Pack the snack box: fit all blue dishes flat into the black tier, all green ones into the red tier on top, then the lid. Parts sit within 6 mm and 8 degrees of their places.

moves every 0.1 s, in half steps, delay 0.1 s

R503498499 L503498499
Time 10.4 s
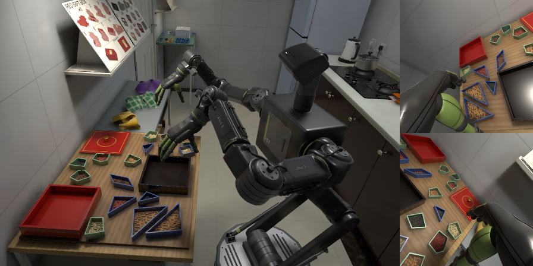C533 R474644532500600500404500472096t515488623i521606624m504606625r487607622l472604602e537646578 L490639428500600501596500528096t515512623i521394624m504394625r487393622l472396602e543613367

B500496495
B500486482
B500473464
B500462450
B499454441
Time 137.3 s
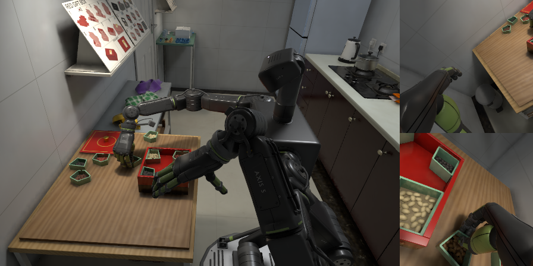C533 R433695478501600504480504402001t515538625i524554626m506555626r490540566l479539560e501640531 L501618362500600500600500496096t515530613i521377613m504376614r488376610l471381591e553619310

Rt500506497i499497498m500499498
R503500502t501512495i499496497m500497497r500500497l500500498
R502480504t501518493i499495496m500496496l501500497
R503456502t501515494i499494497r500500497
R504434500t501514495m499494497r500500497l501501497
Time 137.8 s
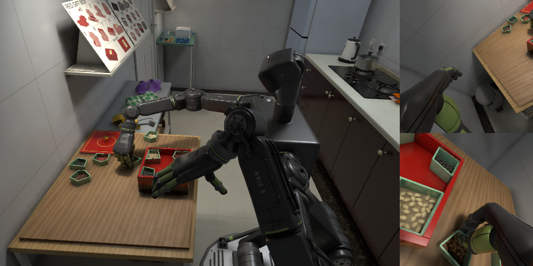C533 R432692478501600504480504402000t515540624i524553625m506554625r490540563l479539557e501638532 L501618362500600500600500496096t515530613i521377613m504376614r488376610l471381591e553619310

R506426501r500500497
R507420499500498500500r500500497l500500498
R512418500500496500500i498493497m500494497r500500497l500500498e501458503 Le500500500
R526418499500492500500e504458509
R544422495500488500500t502513495r500501497l500501498e511464518
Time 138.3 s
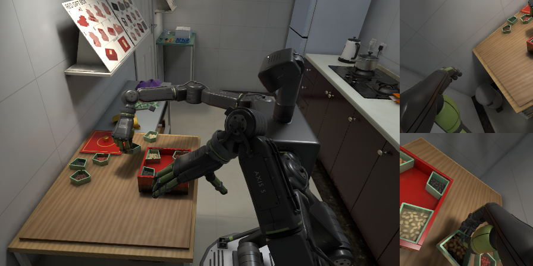C533 R435671478501600504482504402000t515540624i524553625m506554625r490540559l479540554e502628534 L501618362500600500600500496096t515530613i521377613m504376614r488376610l471381591e553619310

R573448493500478500500e523480536 Le500498500
R600482490500470500500e531498550
R610508489500466500500i498493498r499501499l500501499e532508548
R610522489498466499500e531520543
R598522489499470497500e525518533
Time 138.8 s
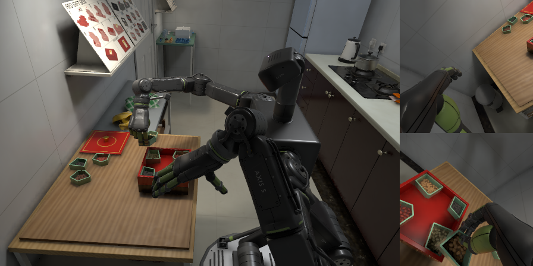C533 R458665475499600504507504400000t515540624i524554625m506554625r490541557l478541552e510627546 L502618362500600500600500496096t515530613i521377613m504376614r488376610l471381591e553619310

R584520490500474500500r500502499l500501499e522510526
R559524494500480500500
R534518496499488497500
R515508497
R506502501
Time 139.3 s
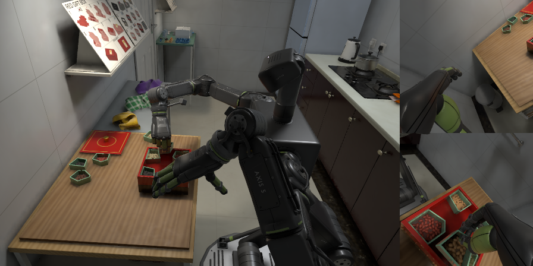C533 R475670473499600504525504403000t516540624i523554625m506554625r490543556l478542551e513630550 L501618362500600500600500496096t515530613i521377613m504376614r488376610l471381591e553619310

hold
hold
R503506499503500502500
R503514499509502505500
R502514501
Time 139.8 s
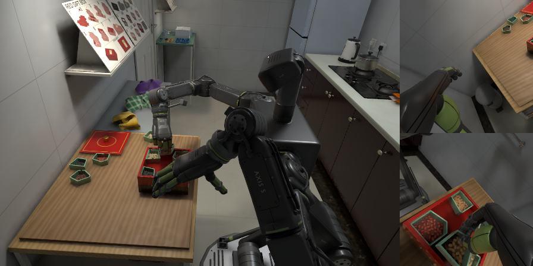C533 R475672473498600506525506403000t516540624i523553625m506554625r490543556l478542551e513630550 L501618362500600500600500496096t515530613i521377613m504376614r488376610l471381591e553619310

R502510501
R502508504
R503506506
R501506505
R501510503
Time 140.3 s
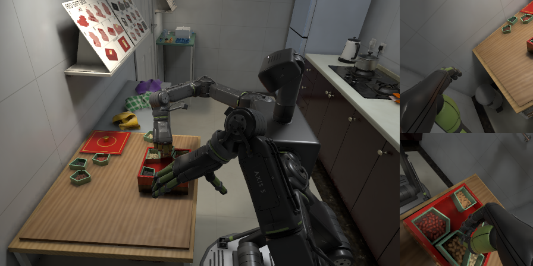C533 R475675474497600508524508403000t516540624i523553625m506554625r490543556l478542551e514631550 L501618362500600500600500496096t515530613i521377613m504376614r488376610l471381591e553619310

R502516501
R502522501
R501522503
R501520503
R501514503
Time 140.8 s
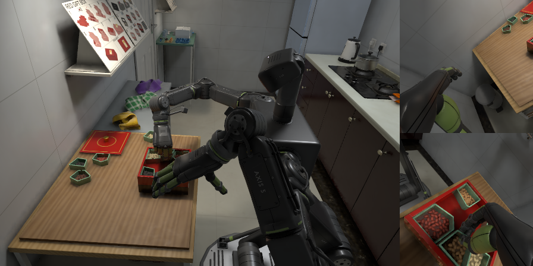C533 R475680474497600508524508403000t516540624i523553625m506554625r490543556l478542551e514634551 L501618362500600500600500496096t515530613i521377613m504376614r488376610l471381591e553619310

R501510503
hold
hold
Ri498492497m500495499
hold
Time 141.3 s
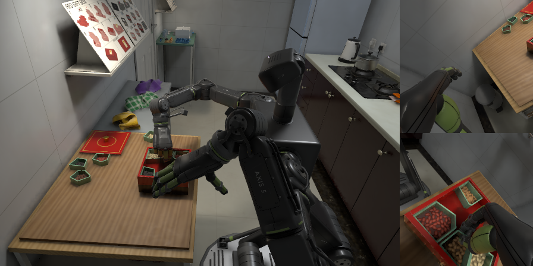C533 R475682474497600507524508403000t516540624i523553625m506554625r490543556l478542551e514635551 L502618362500600500600500496096t515530613i521377613m504376614r488376610l471381591e553619310

R501504503t501510497i499494498m500497499
R501502503t500504499i500498499m500499499
Rt500499500i500501500m500501499
Rt500497500i500504500m500503500
R501496503t500495500i500505500m500505500
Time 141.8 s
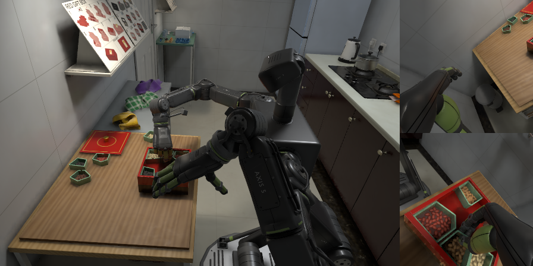C533 R475682474497600508524508403002t516538624i523555625m507555624r490543556l478542551e514635551 L502618362500600500600500496096t515530613i521377613m504376614r488376610l471381591e553619310

R502476501t500494500i500508500m500507501r500498504l501498503
R497458501499504502500t500496500i500505500m500505500r500499503l500499503e497474498
R471462506496524500500r500498507l500499504
R439476514492548498500r500500504l500499502
R418488518488562500500r500500504l501497504
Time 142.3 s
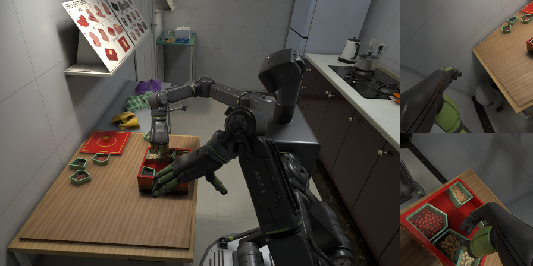C533 R468675475499600505506505400013t516533624i523561625m507561625r490541562l478540555e514631551 L502618362500600500600500496096t515530613i521377613m504376614r488376610l471381591e552619310

R410494520489570503500r500500502l501498503
R412498521489572503500r500500502l501499503
R411498518488572505500r500500502e499492502
R411498518489572507500r500500502e494484494
R412498517491572508500r500499501l500501501
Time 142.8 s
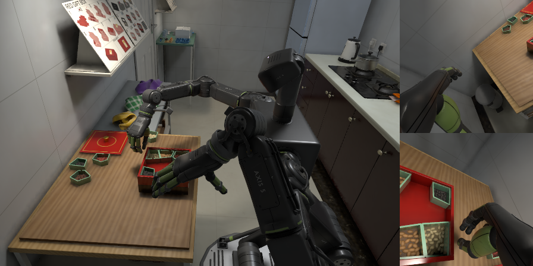C533 R442674480497600495442495419014t516533624i523561625m507561625r490541565l479538559e514630551 L501618362500600500600500496096t515530613i521377613m504376614r488376610l471381591e553619310

R412498517491572511500r500499501
R412500517493572512500
R413506515495572513500
R414514513497570514500
R422530511498564512500
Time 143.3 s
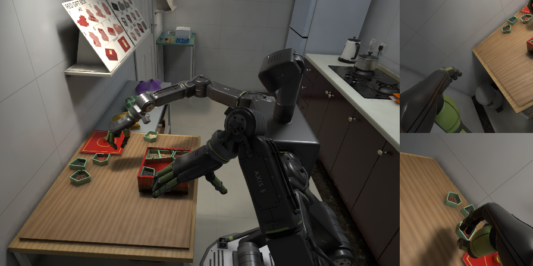C533 R417676484484599495405484473014t516533624i523561625m507561625r490540566l479539559e507628542 L501618362500600500600500496096t515530613i521377613m504376614r488376610l471381591e553619310

R437548510499554511500
R461548508501534507500e477522459
R484540504501516505500
R499522502501504503500
hold
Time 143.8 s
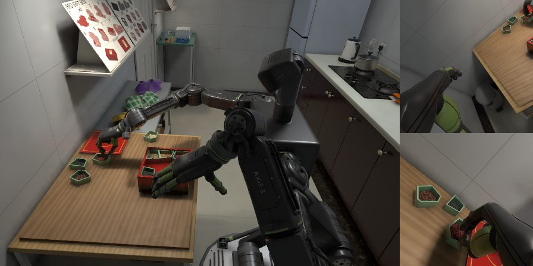C533 R407687486479598500402479500014t516533624i523561625m507561625r490540566l479539559e502634533 L501618362500600500600500496096t515530613i521377613m504376614r488376610l471381591e553618310

R502498501
hold
R502500501
R500508504
R499516506
R499524506
